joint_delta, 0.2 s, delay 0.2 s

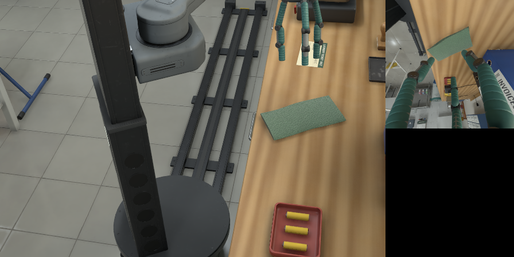R joints -41 91 13 112 -44 53 32, 340 -255 1055, -12 -41 -90, 96 19 -22, 83. Torso joints 775. Base. Camera -178 -1196 1813, 17 71 -68, 95 -30 -7

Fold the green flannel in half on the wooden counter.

R592468471422590624293545
